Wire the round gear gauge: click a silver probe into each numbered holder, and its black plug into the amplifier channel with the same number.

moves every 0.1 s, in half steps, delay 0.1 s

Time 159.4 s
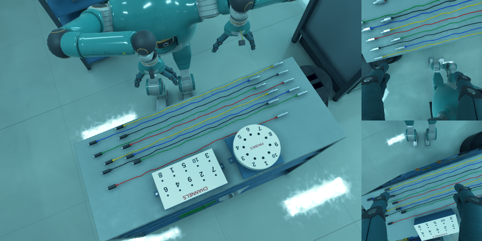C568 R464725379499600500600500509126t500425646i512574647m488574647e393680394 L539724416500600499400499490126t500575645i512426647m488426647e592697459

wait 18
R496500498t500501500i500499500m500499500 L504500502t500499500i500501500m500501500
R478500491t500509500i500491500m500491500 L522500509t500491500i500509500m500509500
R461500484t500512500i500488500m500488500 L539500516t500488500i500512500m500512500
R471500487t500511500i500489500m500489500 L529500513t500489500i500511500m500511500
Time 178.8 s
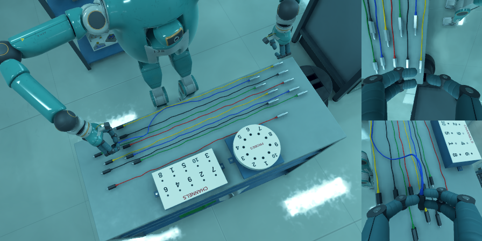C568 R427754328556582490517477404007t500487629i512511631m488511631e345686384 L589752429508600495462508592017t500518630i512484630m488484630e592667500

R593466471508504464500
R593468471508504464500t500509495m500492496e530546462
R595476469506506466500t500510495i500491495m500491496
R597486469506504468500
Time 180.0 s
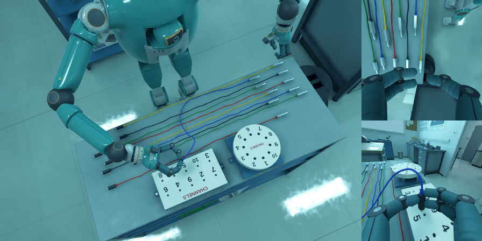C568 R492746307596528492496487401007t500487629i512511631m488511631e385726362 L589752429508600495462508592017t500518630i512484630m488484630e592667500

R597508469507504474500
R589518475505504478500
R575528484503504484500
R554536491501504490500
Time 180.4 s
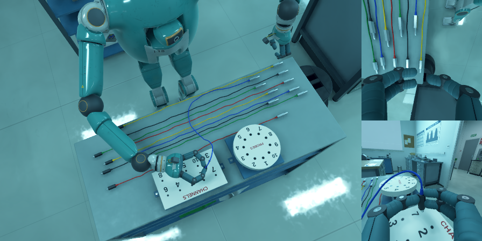C568 R513749301599511491492492401007t500488629i512511631m488511631e409736363 L589752429508600495462507592017t500518630i512484630m488484630e592667500

R534538496502502494500
R514524499
R504508500
hold
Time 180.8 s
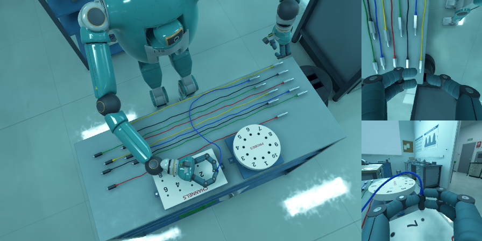C568 R519755301599507490491493401007t500488629i512511631m488511631e416738365 L589752429508600495462508592017t500518630i512484630m488484630e592667500

hold
R500508498500500502500
R500514498502500504500
R500516498502500504500
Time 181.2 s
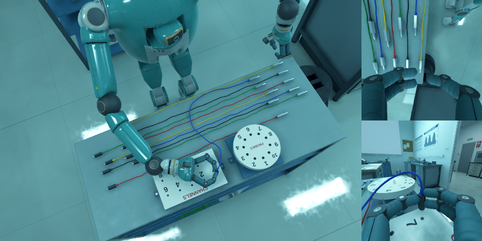C568 R519756300599509490491494401007t500488629i512511631m488511631e417738365 L589752429508600495462508592017t500518630i512484630m488484630e592667500

R500514498502500506500
R502514500
R502514498
R500514500502500502500
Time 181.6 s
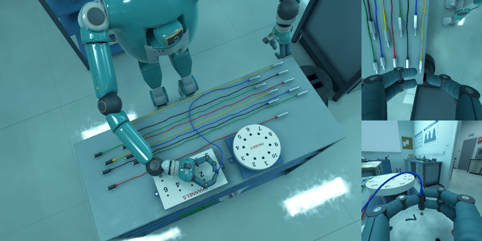C568 R519760300599511490491494401007t500488629i512511631m488511631e418738365 L589752429508600495462508592017t500518630i512484630m488484630e592667500

R500510500
R498510500
R500512500
R500514500
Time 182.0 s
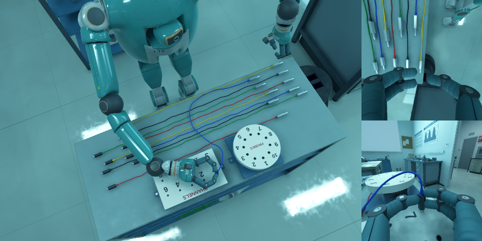C568 R519761300599512490491495401007t500488629i512511631m488511631e419738365 L589752429508600495462508592017t500518630i512484630m488484630e592667500

R498516500
R498520500
R498520500
R496524500
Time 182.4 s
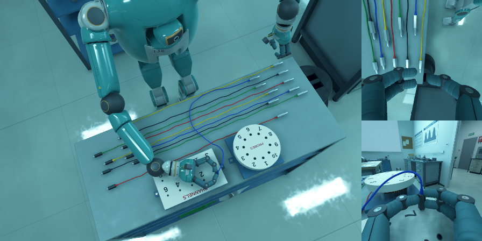C568 R519762300599511491491495401007t500488629i512511631m488511631e421738365 L589752429508600495462508592017t500518630i512484630m488484630e592667500

R496526498
R496528498
R496528498
hold
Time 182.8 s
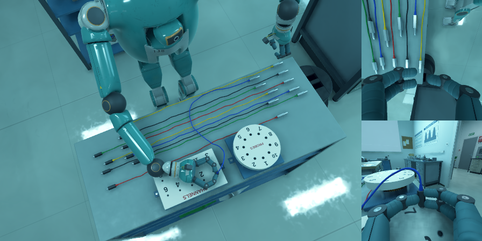C568 R519764300599511491491495401007t500487630i512511631m488511631e422738366 L589753429508600495462507592017t500518630i512484630m488484630e592667500

hold
R498508500
R498500500e484500495
R498494500e484498495
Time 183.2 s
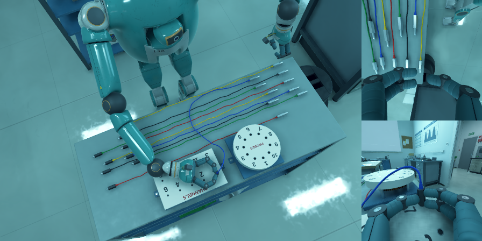C568 R519764300599512491491495401007t500487630i512511631m488511631e421739365 L589753429508600495462507592017t500518630i512484630m488484630e592667500

R498490500e490496497
hold
hold
R500500500
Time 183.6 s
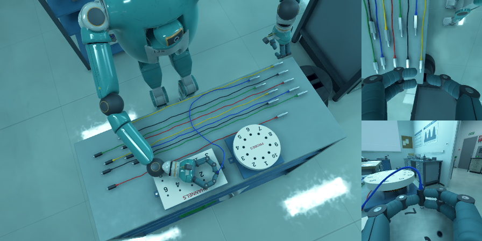C568 R519763300599512490491495401007t500487630i512511631m488511631e419738365 L589752429508600495462508592017t500518630i512484630m488484630e592667501

hold
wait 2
R500502500
R500506500
R500508500500500502500
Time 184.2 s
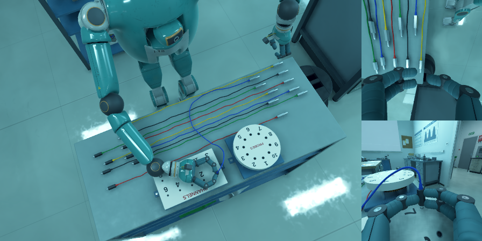C568 R519763300599512490491495401007t500487630i512511631m488511631e420738365 L589752429508600495462508592017t500518630i512484630m488484630e592667500

R500508500t500511492
R500510500
R500512500500500502500
hold
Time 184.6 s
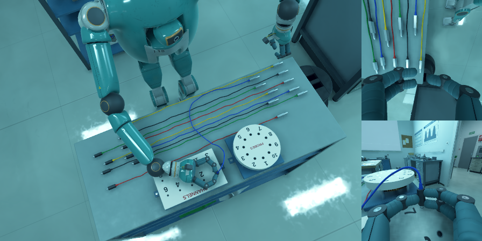C568 R519763300599513491491495401007t500487630i512511631m488511631e420738365 L589752429508600495462508592017t500518630i512484630m488484630e592667500

hold
hold
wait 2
R498504500t500510493i500491495m500492495
R498502500t500505497i500496498m500496498
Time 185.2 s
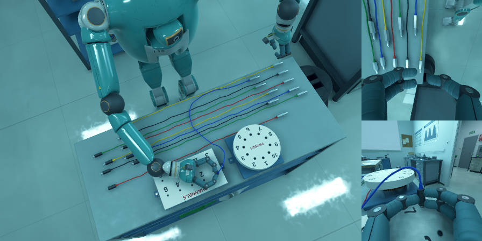C568 R519764300599513491491495401007t500487630i512511631m488511631e420738365 L589752429508600495462508592017t500518630i512484630m488484630e592667500

Rt500499500i500501500m500501500
Rt500498500i500502500m500502500
Rt500497500i500503500m500503500
Rt500496500i500504500m500504500
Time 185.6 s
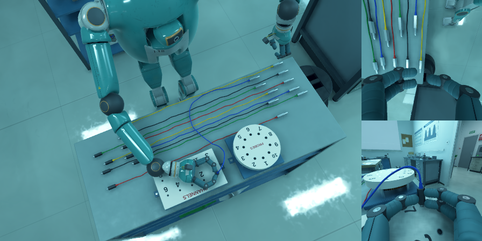C568 R519764300599514490491495401010t500485630i512513631m488513631e420738365 L589752429508600495462508592017t500518630i512484630m488484630e592667500

R502496500502500500500t500498500i500503500
R502494500504500502500
R502490500504502504500
R502488500
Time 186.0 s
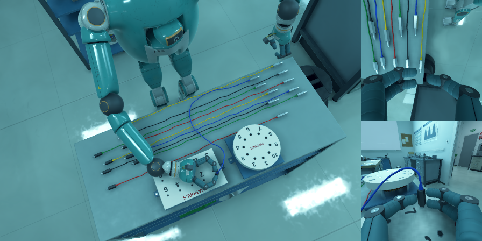C568 R519763300598515490490497401015t500483630i512516631m488516631e419737364 L589752429508600495462508592017t500518630i512484630m488484630e592667500

R500490500504500502500
R500492500504500504500
R502494500502500502500
R500498500
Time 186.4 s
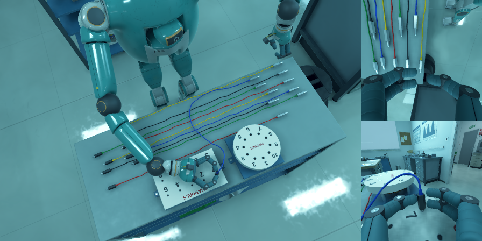C568 R520761300598517490490499400015t500483630i512516631m488516631e417736363 L589752429508600495462508592017t500518630i512484630m488484630e592667500

hold
hold
R502500500t500506500i500495500m500495500
R506500500m500494500
Rt500506499i500494499m500494499
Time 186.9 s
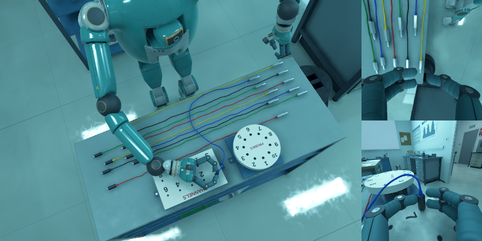C568 R520761300598517490490499400009t500487630i512513631m488513632e418736363 L589752429508600495462508592017t500518630i512484630m488484630e592667500

Rt500499499i500494499m500499499
Ri500495500
Ri500495500
Ri500495500
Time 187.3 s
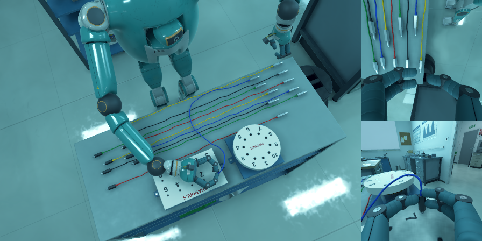C568 R520761300598517490490499400007t500486629i512507631m488513631e418736363 L589752429508600495462508592017t500518630i512484630m488484630e592667500

R500502500i500495500
R498502500i500495500
R496504500t500502499i500499499m500499499
R496506500t500505498i500498498m500497499
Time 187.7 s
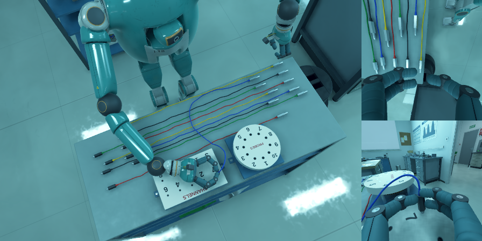C568 R520761300598517490490499400006t500485630i512504632m488512631e418736363 L589752429508600495462508592017t500518630i512484630m488484630e592667500

R498510500i500497497m500496498
R498514500t500506498
R498518500t500506497i500496497m500496498
Ri500495497m500495498
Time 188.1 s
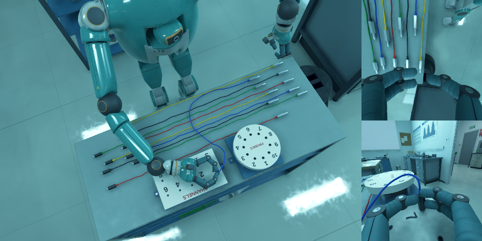C568 R520761300598516490490499400005t500487630i512505631m488512630e418736363 L589752429508600495462508592017t500518630i512484630m488484630e592667500

Rt500507496
hold
hold
R498520498
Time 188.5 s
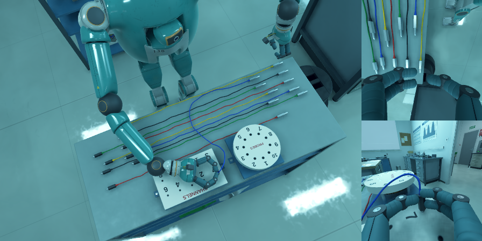C568 R520761300598516490490499400004t500487630i512505631m488512630e418736363 L589753429508600495462507592017t500518630i512484630m488484630e592667500

R498524498
R498524500
hold
hold
R496528500
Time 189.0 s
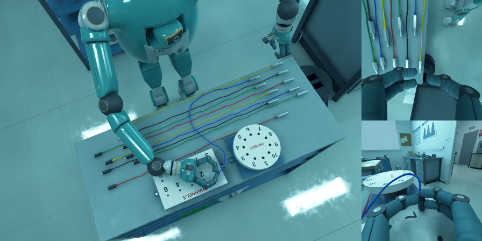C568 R520761300598516490490499400004t500487630i512505631m488511630e419736364 L589752429508600495462508592017t500518630i512484630m488484630e592667500

R496532500
R498532502
hold
hold
R496536502
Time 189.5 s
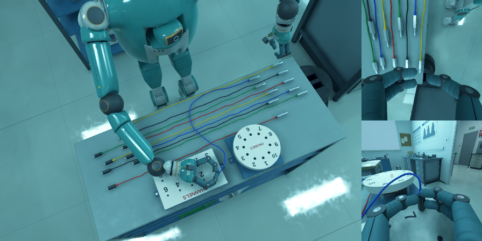C568 R520762300598515490490499400004t500487630i512505631m488511630e420736364 L589752429508600495462508592017t500518630i512484630m488484630e592667500

R496540502
hold
R496540502
hold
hold
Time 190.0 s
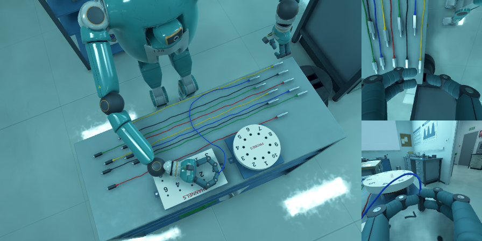C568 R520762300598515490490498400004t500487629i512505631m488511630e421736364 L589752429508600495462508592017t500518630i512484630m488484630e592667500

R496528500
R494520500502500502500
R492518500502500498500
R492520500502500496500
